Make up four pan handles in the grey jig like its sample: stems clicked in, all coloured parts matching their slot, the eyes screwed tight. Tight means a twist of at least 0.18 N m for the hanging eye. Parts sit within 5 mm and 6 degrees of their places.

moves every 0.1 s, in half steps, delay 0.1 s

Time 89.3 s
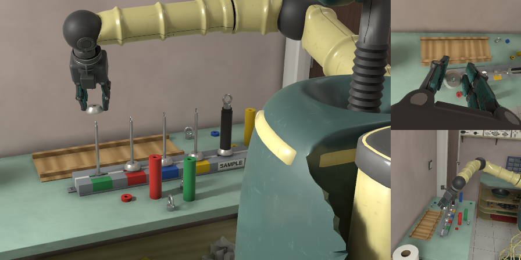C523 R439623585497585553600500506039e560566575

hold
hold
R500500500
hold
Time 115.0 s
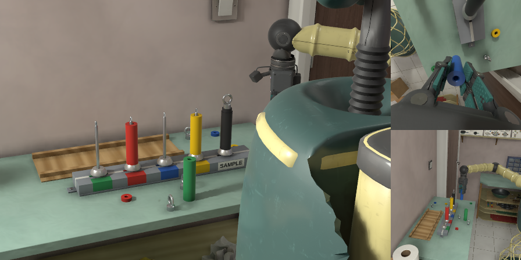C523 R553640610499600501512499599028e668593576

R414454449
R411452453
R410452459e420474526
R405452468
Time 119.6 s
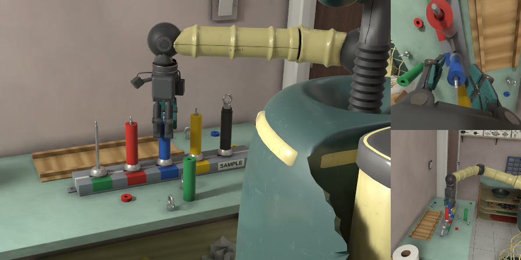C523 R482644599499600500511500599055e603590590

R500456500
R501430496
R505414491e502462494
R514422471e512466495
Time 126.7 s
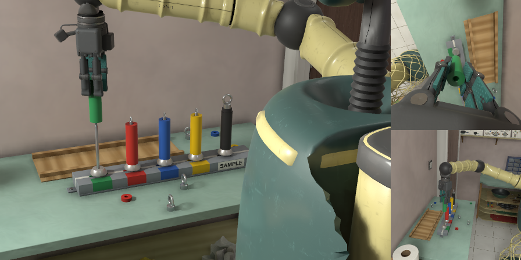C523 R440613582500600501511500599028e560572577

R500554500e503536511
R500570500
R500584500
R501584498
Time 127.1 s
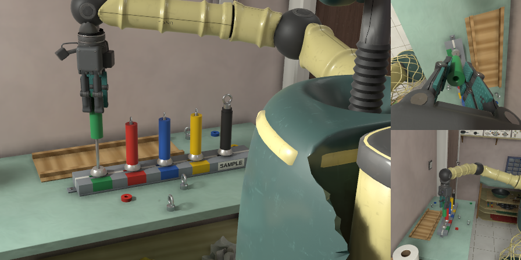C523 R440629582500600500511500599028e561581580

R501572498
R501558498
R500540500
R500526500
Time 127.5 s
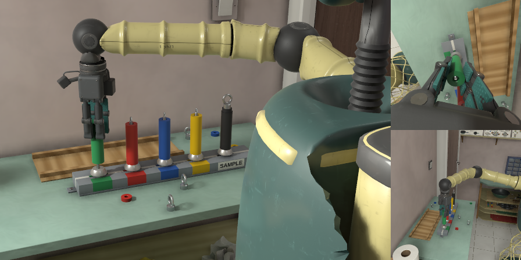C523 R440641582500600501511500599028e561587581

R500512500
hold
hold
R500502500500500500521
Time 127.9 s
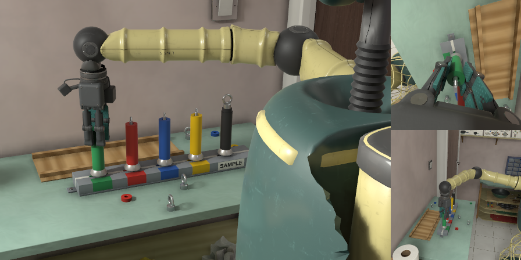C523 R440644582499600501511499599028e561587581

hold
hold
hold
hold
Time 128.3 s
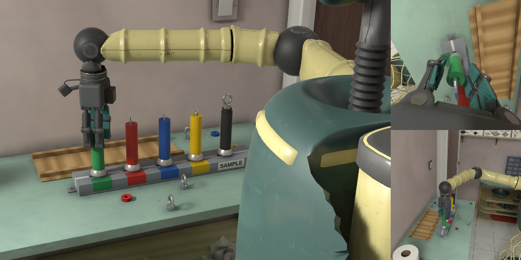C523 R440644582499600501511499599049e562588581

hold
R500484500
R500456500500498500500
R501430496500494500500
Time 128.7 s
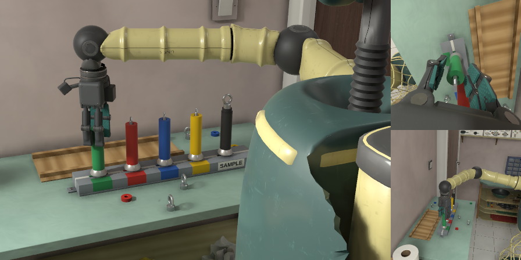C523 R440638582499600501510499599049e562585581

R507414491500488500500
R522420479500482500500e518468501
R547444459500478500500
R563484445500476500500
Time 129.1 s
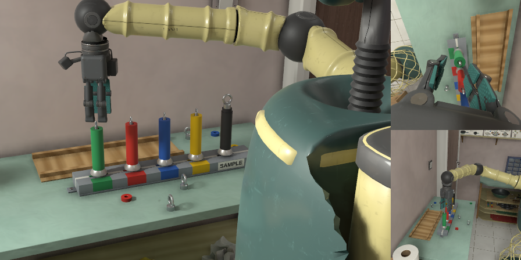C523 R447623575499600501496499600049e566578581

R566520441498476499500
R557554451499476498500
R541580466499476498500
R527594476498476499500e520558516
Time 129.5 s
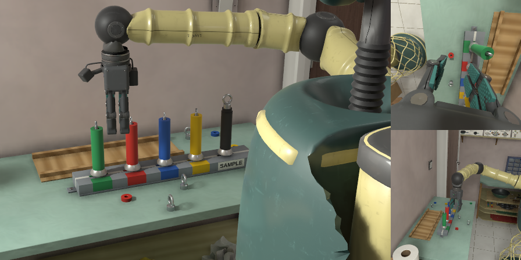C523 R457633566499600501480499598049e577582585

R516600486498478499500
R510600492498480499500
R503596497498482499500
R501584498500486500500
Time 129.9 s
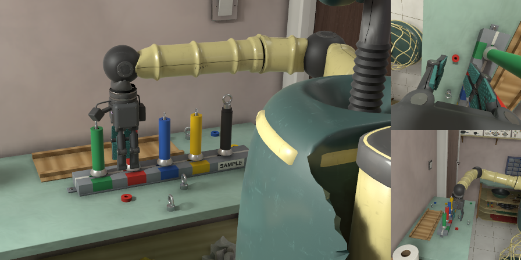C523 R460658564499600500464500593049e579594587

R501568498500492500500
R500544500500496500500
R502518501e502516501
R501502498e502508501
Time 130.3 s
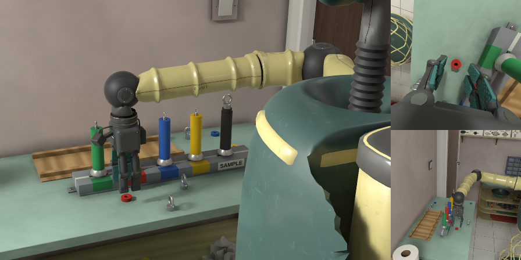C523 R460666564499600500461500592049e579600588

Re502502501
R498498499
hold
R500502500
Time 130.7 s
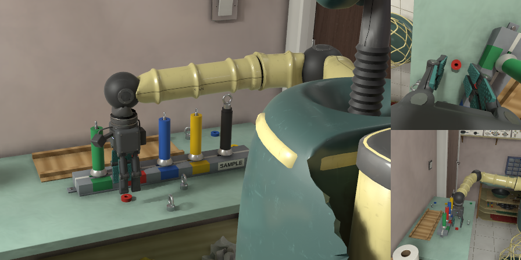C523 R460666564499600500461500592049e578600588

R500518500
R500534500
R499540502
R500536500
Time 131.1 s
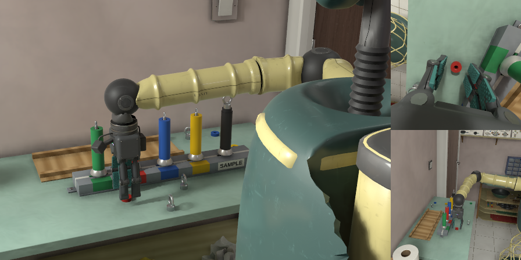C523 R460673564499600500461500592049e578603588

R501522498
hold
R500498500
hold
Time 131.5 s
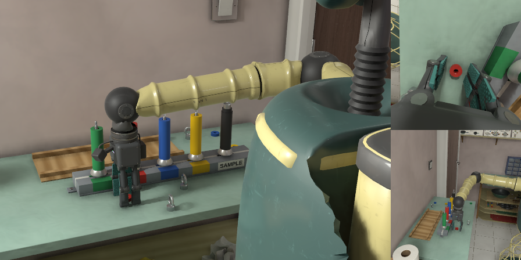C523 R460674564499600500461500592049e578604588

hold
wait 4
R498498499500500500460
R498498499500500500460
R500500500500500500460
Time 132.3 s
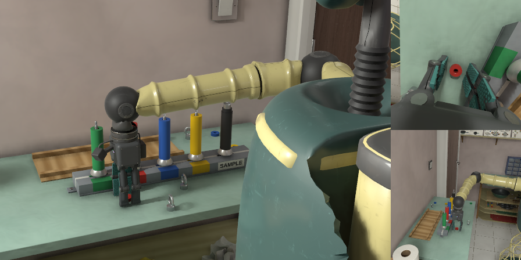C523 R460674564499600500461500592023e578604588

R501500498500500500474
hold
R500500500
R500486500
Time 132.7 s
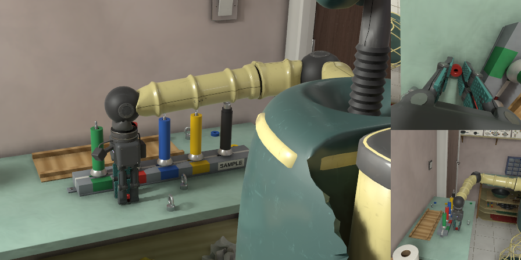C523 R460674564499600500461500592022e578604588

R500458500e500486500
R500430500
R500414500
R499404502
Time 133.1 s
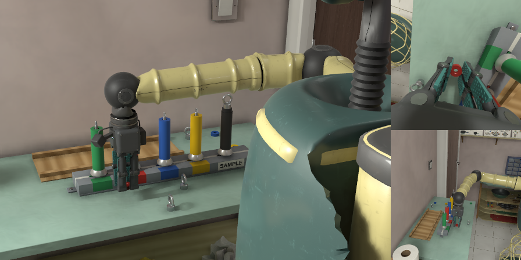C523 R460661564499600500461499592022e579597588

R500400506
R501400513e504452495
R499402520e502458494
R499410533
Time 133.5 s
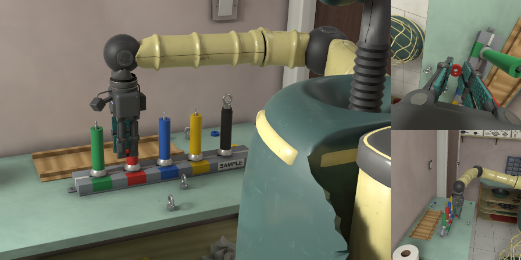C523 R460639567499600500461500592022e580587587

R500418552
R502440569
R504464582
R504490578
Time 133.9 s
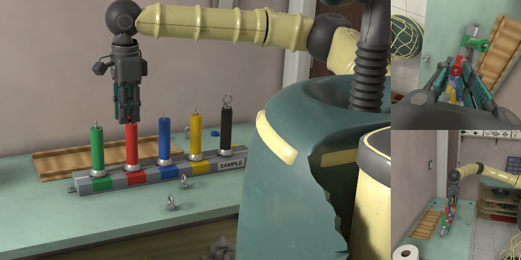C523 R461625584499600500461500592022e581580586

R502506561
R501512535
R500508515
R499502502
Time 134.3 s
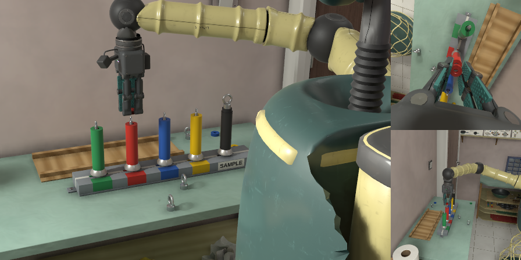C523 R461627591499600500461500592022e582581586

hold
hold
hold
R499510498500498500500e499514502
R499520498
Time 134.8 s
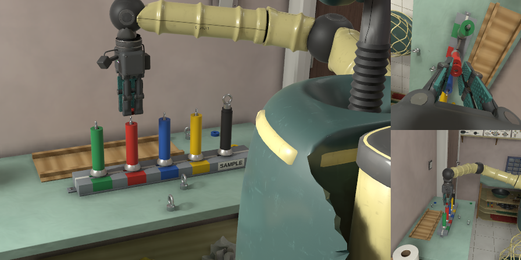C523 R461627590499600500461499592022e581582586

R500524500
R500520500
R500520500
R498520499
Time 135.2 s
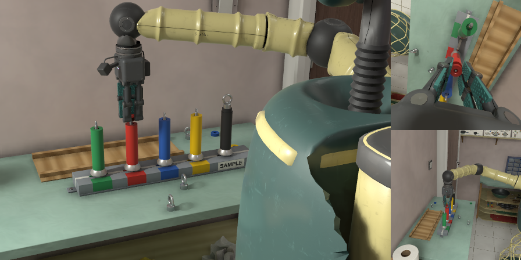C523 R461632590499600500460499592022e582585587

R500514500
hold
hold
hold
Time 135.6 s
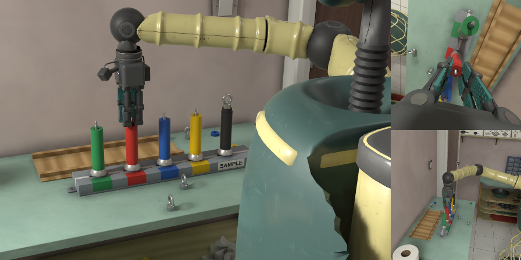C523 R461634590499600500460499592022e582585587

R500502500500500500517
hold
hold
hold
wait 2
